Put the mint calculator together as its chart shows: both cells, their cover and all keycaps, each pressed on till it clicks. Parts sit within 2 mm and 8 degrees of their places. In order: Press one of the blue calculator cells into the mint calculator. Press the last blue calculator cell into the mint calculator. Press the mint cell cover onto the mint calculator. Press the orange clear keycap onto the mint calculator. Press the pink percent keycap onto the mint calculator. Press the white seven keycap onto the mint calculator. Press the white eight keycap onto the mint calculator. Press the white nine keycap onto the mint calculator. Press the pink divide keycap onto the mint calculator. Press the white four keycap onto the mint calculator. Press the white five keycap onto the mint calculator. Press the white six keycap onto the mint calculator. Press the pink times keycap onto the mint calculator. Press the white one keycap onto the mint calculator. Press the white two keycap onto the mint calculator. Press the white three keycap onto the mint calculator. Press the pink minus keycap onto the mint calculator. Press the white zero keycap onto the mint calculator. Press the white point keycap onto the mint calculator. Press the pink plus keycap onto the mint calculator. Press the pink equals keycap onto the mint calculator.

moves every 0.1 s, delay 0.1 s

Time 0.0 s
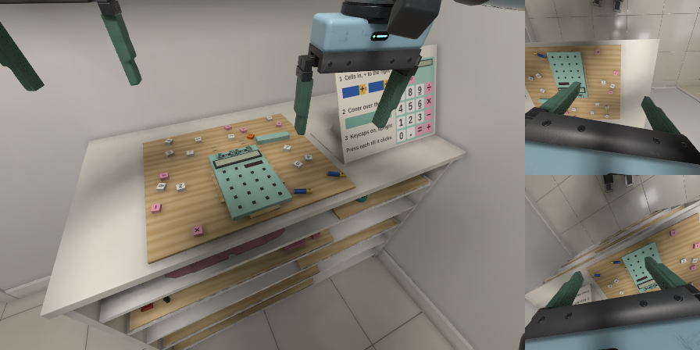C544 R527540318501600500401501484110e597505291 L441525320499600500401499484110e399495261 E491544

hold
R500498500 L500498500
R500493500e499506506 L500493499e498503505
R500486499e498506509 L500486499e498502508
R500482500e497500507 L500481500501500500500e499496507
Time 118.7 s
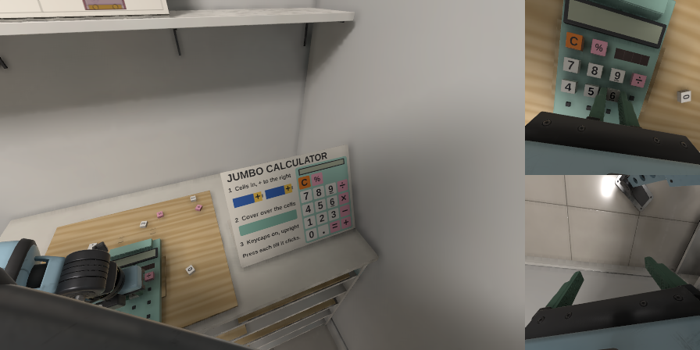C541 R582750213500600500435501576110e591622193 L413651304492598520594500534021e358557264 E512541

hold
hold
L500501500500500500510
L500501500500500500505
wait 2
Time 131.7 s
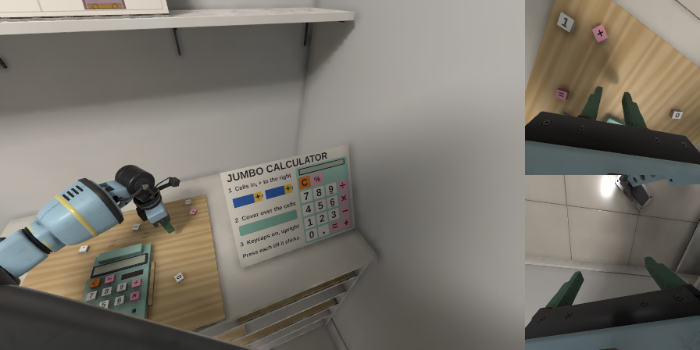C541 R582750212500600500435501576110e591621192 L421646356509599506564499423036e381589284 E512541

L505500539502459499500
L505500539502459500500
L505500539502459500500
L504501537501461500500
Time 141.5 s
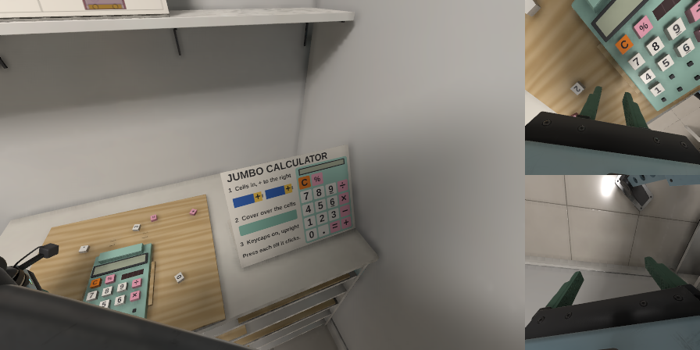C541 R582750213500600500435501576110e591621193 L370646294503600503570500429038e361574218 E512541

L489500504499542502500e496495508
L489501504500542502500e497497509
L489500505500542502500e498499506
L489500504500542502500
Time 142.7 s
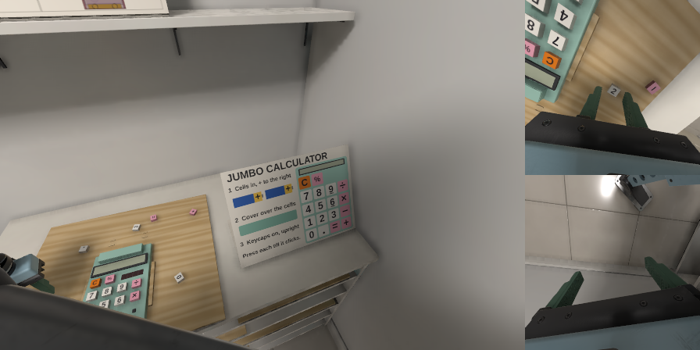C541 R582750212500600500435501576110e591621192 L357646300501600500416500446038e357569226 E512541

L496509502500516501500
L498509501500508500500
L500507500
L500504500
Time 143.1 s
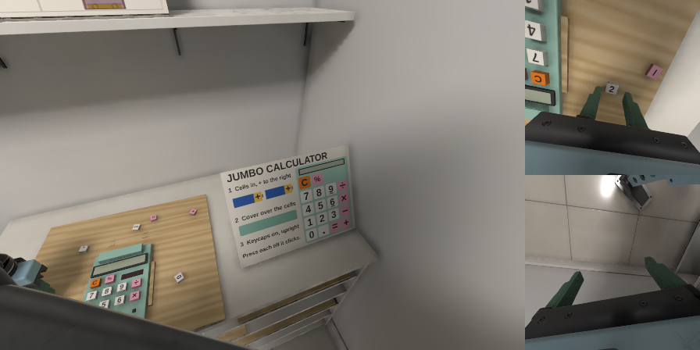C541 R582750212500600500435501576110e591621192 L355650301500600500404500471038e357567228 E512541

hold
hold
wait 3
L501504499
L502507499
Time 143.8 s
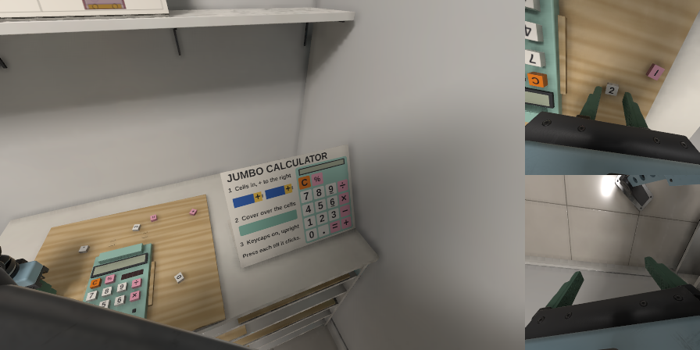C541 R582750212500600500435501576110e591621192 L355651301500600500404500471038e357568229 E512541

L502509500
L501509500
L500507500
L500504500500500500462
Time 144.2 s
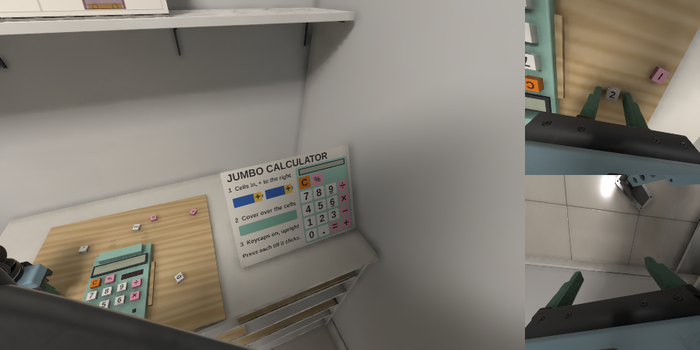C541 R582750212500600500435501576110e591621192 L355654300500600499404500471038e357568230 E512541

L500502500
hold
hold
L500499500
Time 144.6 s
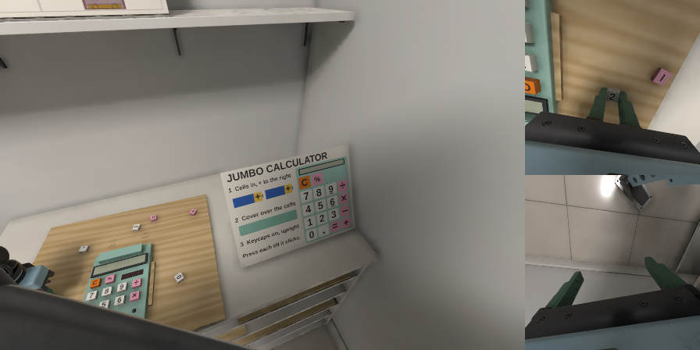C541 R582750212500600500435501576110e591621192 L355655300500600500404500471021e357568230 E512541

L500495500
L501489500500498500500
L504484499501492500500
L508481498500484500500
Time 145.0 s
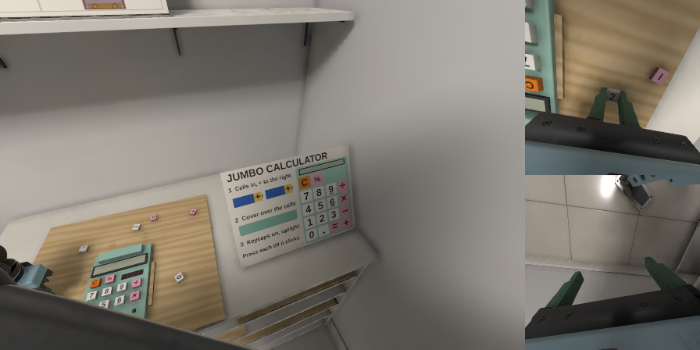C541 R582750212500600500435501576110e591621192 L355652300500600500405500468021e357568228 E512541

L514485496500473500500
L518491495500464499500
L520496494500460499500
L521499495500458499500
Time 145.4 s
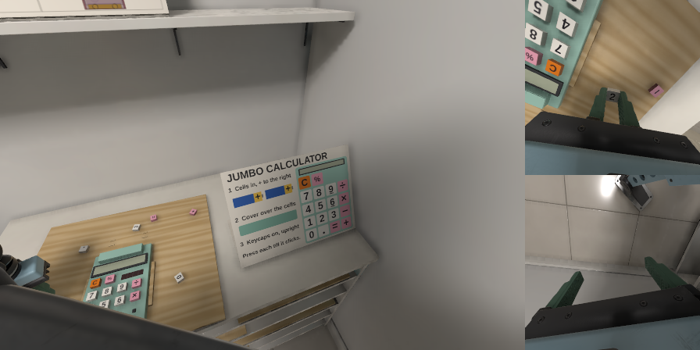C541 R582750212500600500435501576110e591621192 L362646299500600500427500431021e358571224 E512541

L521500495499458499500
L521500495499458499500
L521500495500458500500
L521500494500458500500
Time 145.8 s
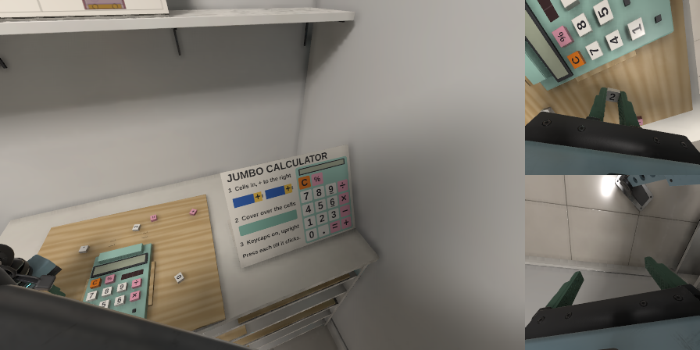C541 R582750212500600500435501576110e591621192 L371646296500600500481500402021e361577221 E512541

L521500494500457499500
L521501494500457499500
L521500495500457499500
L521500495500458500500e515524494
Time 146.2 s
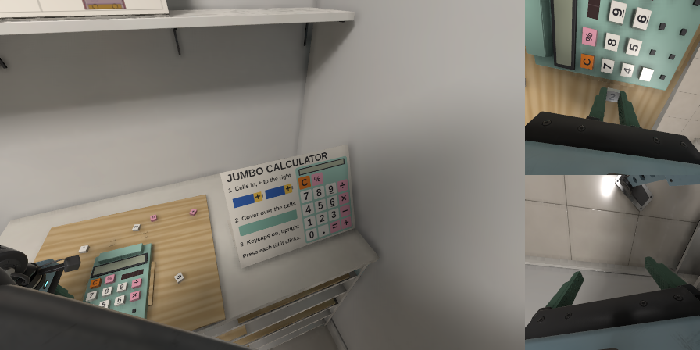C541 R582750212500600500435501576110e591621192 L380646294500600500543500410021e365585218 E512541

L520500495500458500500
L521500494500458499500
L521500494499458499500
L521500495499458500500e515520497
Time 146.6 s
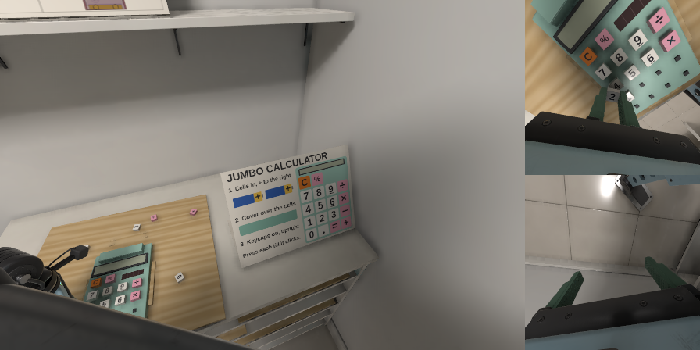C541 R582750213500600500435501576110e591622193 L388647292500600501584500445021e371593216 E512541

L520500495499458500500e507509500
L519501494500460499500e502501500
L516501496500467499500e497497499
L512502496500475500500e500500500
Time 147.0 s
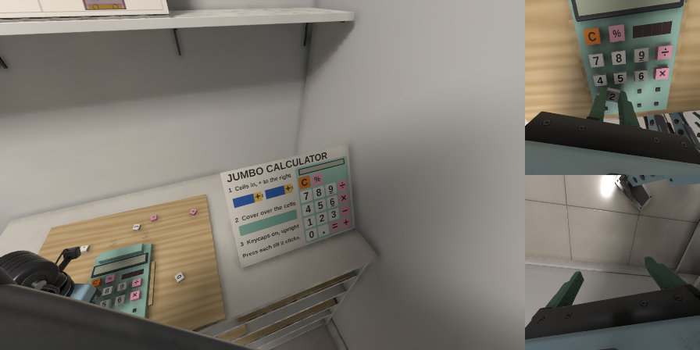C541 R582750213500600500435501576110e591622193 L397647289500600500600500510021e375598216 E512541

L508503498500484500500e503503501
L504504499500491500500
L501503500
L500502500
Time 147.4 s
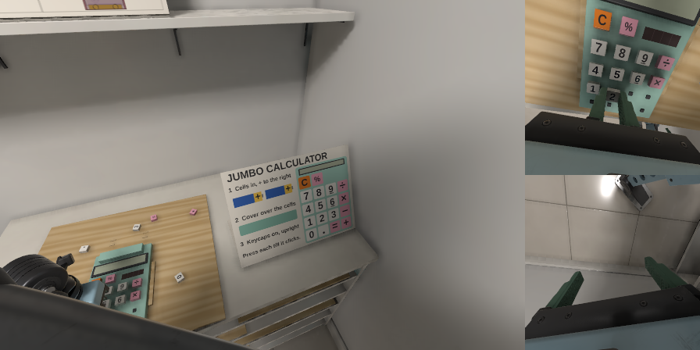C541 R582750213500600500435501576110e591622193 L400648289500600500595500530021e376599216 E512541

hold
hold
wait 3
L500502500
L500504500
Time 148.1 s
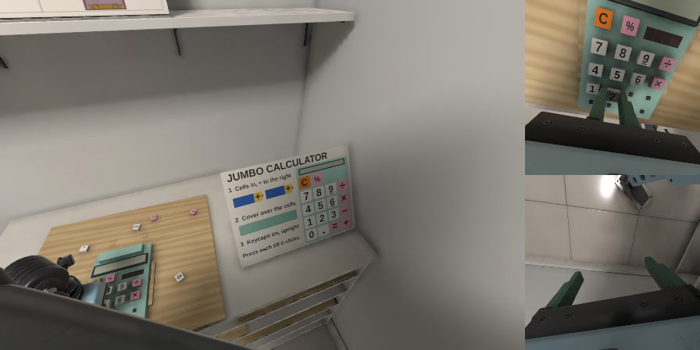C541 R582750213500600500435501576110e591622193 L400648289500600500595500530021e376599215 E512541

L500506500
L500507500
L500507500
L500508500
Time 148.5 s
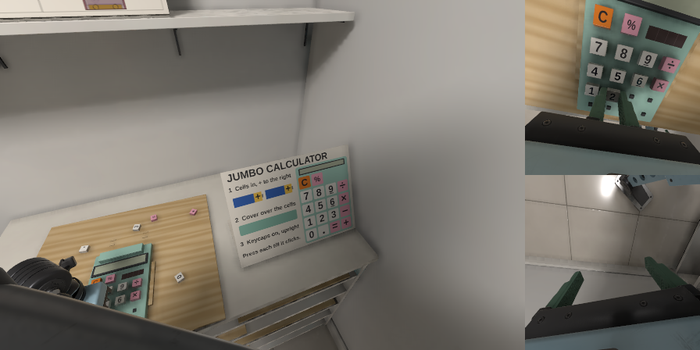C541 R582750213500600500435501576110e591622193 L400651289500600500595500530021e376599215 E512541

L500509500
L500511500
L500507500
L500503500
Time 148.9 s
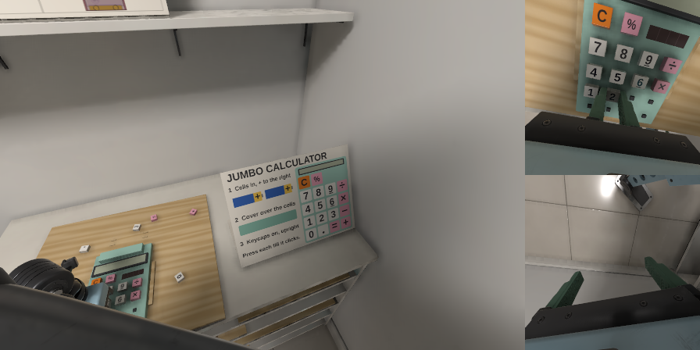C541 R582751213500600500435500576110e591622193 L400652289499600500595501530021e376600216 E512541

L500502500
hold
hold
hold
L500500500
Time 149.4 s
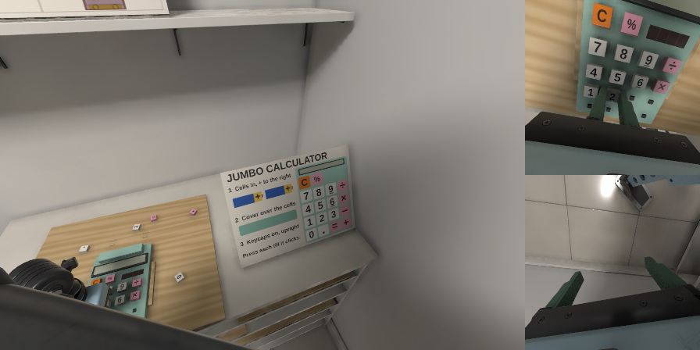C541 R582750213500600500435501576110e591622193 L400651289499600500595501530021e376599215 E512541

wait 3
L500500500500500500510
L500500500500500500505
hold
hold
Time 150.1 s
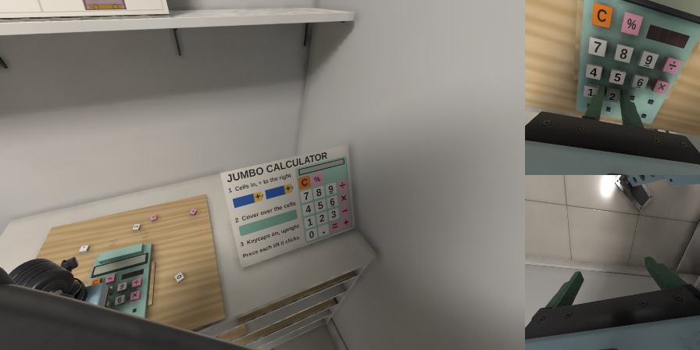C541 R582750213500600500435501576110e591622193 L400651289499600500595501530026e376599215 E512541

hold
L500496500
L500491500
L500486501
L500484502500499500512e492493506
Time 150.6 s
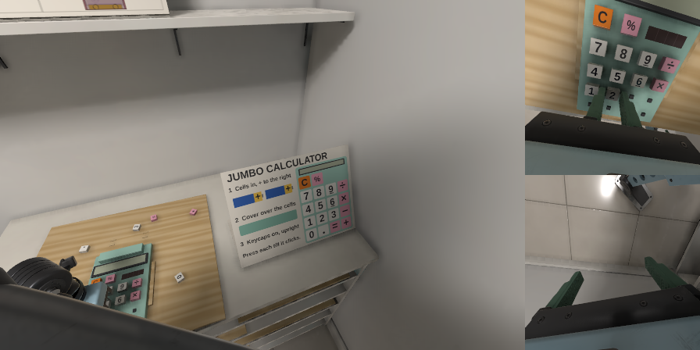C541 R582750213500600500435501576110e591622193 L400650289499600500595501530026e376599216 E512541

L498487512500494500500e485488518
L496494524499487500500e485492529
L494498541500478499500e489497544
L491500555500470499500e494501553
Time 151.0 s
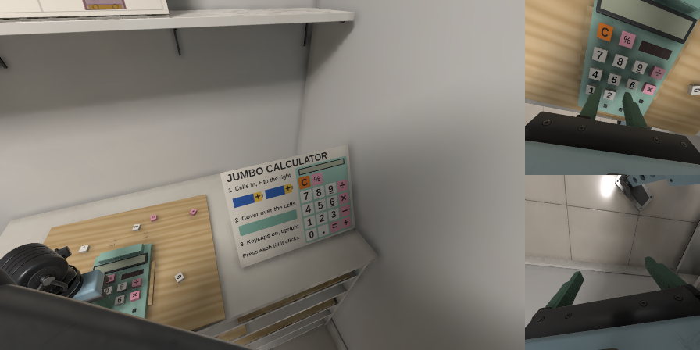C541 R582750213500600500435500576110e591621193 L399644294499600500592501539038e371596223 E512541

L490500562500466500500e503508557
L490499564500465500500e505503558
L489501563500465500500e509502556
L488499564501465500500
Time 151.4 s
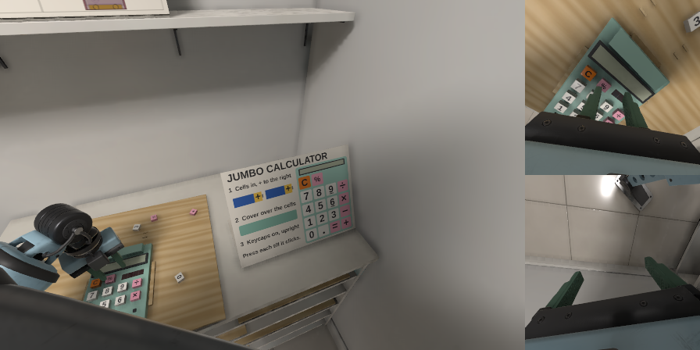C541 R582750212500600499435501576110e591622193 L395645319500600499564501577038e371597247 E512541

L490502562501465499500
L491504561501467500500
L493508552500472500500e522496545
L495511541500478500500
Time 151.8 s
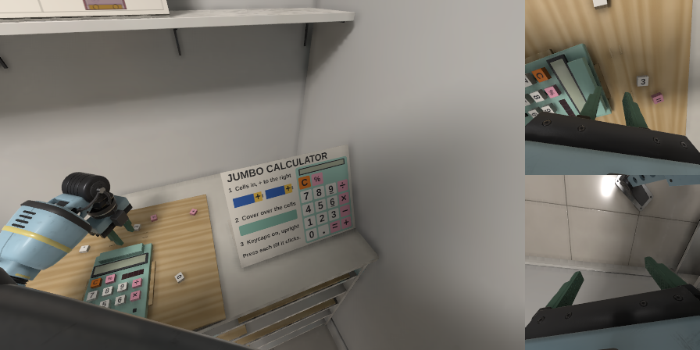C541 R582750213500600500435501576110e591622193 L390645349500600499512501599038e382598275 E512541

L495512526501485501500
L499512513501492500500
L500509505
L500506502
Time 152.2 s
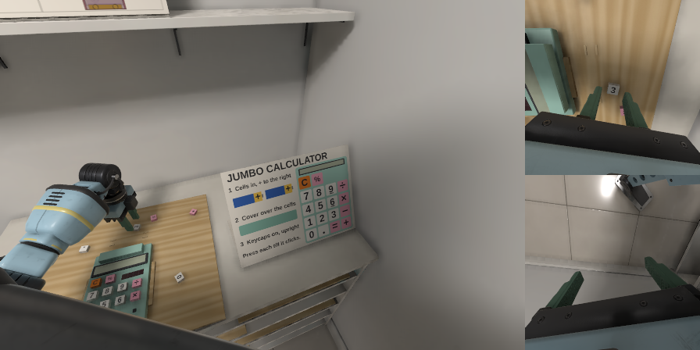C541 R582750213500600500435501576110e591622193 L388649358500600499493501600038e387598281 E512541

L500503500
hold
hold
hold
